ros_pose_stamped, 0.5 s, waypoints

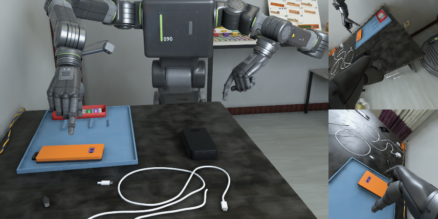R 722 -244 837, 1 0 -100, 99 12 1, 72, tips 15 -12 123, 15 106 124, 6 43 74, -10 40 66, -22 39 60. L 451 221 822, -3 10 -99, -33 94 11, 0, tips 33 -77 94, 29 -110 121, 6 -41 64, -10 -37 59, -22 -37 55. Base. Camera 1502 32 1161, -94 -6 -35, -6 100 -1
right_pose: {position: {x: 0.7217, y: -0.2443, z: 0.8368}, orientation: {x: 0.664, y: 0.748, z: 0.001, w: 0.004}}
right_gripper: {position: 0.0716}
right_thumb: {thumb_x: 0.0147, thumb_y: -0.0119, thumb_z: 0.1231}
right_index: {index_x: 0.0149, index_y: 0.1060, index_z: 0.1235}
right_middle: {middle_x: 0.0063, middle_y: 0.0433, middle_z: 0.0742}
right_ring: {ring_x: -0.0098, ring_y: 0.0404, ring_z: 0.0661}
right_little: {little_x: -0.0215, little_y: 0.0392, little_z: 0.0598}
left_pose: {position: {x: 0.4505, y: 0.2211, z: 0.8216}, orientation: {x: 0.168, y: -0.984, z: -0.054, w: 0.008}}
left_gripper: {position: 0.0000}
left_thumb: {thumb_x: 0.0332, thumb_y: -0.0774, thumb_z: 0.0945}
left_index: {index_x: 0.0286, index_y: -0.1095, index_z: 0.1210}
left_middle: {middle_x: 0.0056, middle_y: -0.0405, middle_z: 0.0642}
left_ring: {ring_x: -0.0098, ring_y: -0.0372, ring_z: 0.0589}
left_little: {little_x: -0.0221, little_y: -0.0375, little_z: 0.0546}
base: {forward: 0.0000, left: 0.0000, turn_left: 0.000}

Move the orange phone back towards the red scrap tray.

finished: true
